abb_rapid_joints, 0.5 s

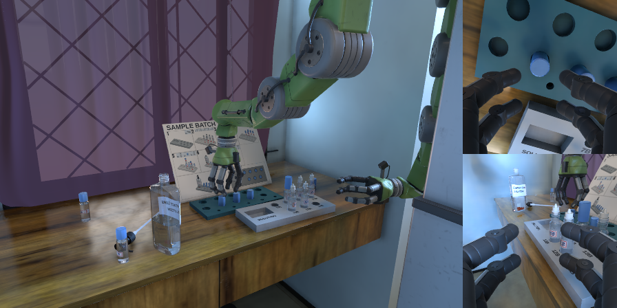R joints 52 -11 12 46 128 -148 13, 296 -123 850, 34 94 0, 94 -34 0, 42, tips 18 -29 147, 18 29 147, -18 29 146, -18 -29 147. L joints -2 2 41 40 149 100 -98, 528 181 827, 0 0 -100, 35 -94 0, 38, tips 18 27 147, 18 -27 147, -18 -27 147, -18 27 146. Torso joints 831. Base. Camera -347 646 1206, 85 -47 -25, -48 -88 1
T_ROB_R: MoveAbsJ [51.7,-10.8,11.6,46.4,127.6,-148.0,12.7], vmax, fine, tool0;
T_ROB_R: g_MoveTo 41.7;
T_ROB_R: Set_thumb [18.3,-28.6,146.7];
T_ROB_R: Set_index [18.4,29.2,146.7];
T_ROB_R: Set_middle [-18.4,28.9,146.3];
T_ROB_R: Set_ring [-18.4,-29.5,146.7];
T_ROB_L: MoveAbsJ [-2.2,2.3,41.2,39.5,149.1,99.9,-98.2], vmax, fine, tool0;
T_ROB_L: g_MoveTo 37.7;
T_ROB_L: Set_thumb [18.2,26.7,146.7];
T_ROB_L: Set_index [18.4,-26.9,146.8];
T_ROB_L: Set_middle [-18.4,-26.6,146.6];
T_ROB_L: Set_ring [-18.4,26.8,146.3];
Set_torso [831.1];
Set_base [0.0,0.0,0.0];

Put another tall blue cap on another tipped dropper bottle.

T_ROB_R: MoveAbsJ [51.6,-10.8,11.6,46.4,127.6,-147.9,12.7], vmax, fine, tool0;
T_ROB_R: g_MoveTo 41.6;
T_ROB_R: Set_thumb [18.3,-29.4,146.1];
T_ROB_R: Set_index [18.4,29.1,146.7];
T_ROB_R: Set_middle [-18.4,29.1,146.1];
T_ROB_R: Set_ring [-18.4,-30.2,146.9];
T_ROB_L: MoveAbsJ [-2.2,3.6,39.0,38.7,150.0,97.5,-97.3], vmax, fine, tool0;
T_ROB_L: g_MoveTo 37.4;
T_ROB_L: Set_thumb [18.2,26.8,146.4];
T_ROB_L: Set_index [18.4,-27.0,146.8];
T_ROB_L: Set_middle [-18.4,-26.7,146.5];
T_ROB_L: Set_ring [-18.4,26.9,146.2];
Set_base [0.0,-0.1,0.0];
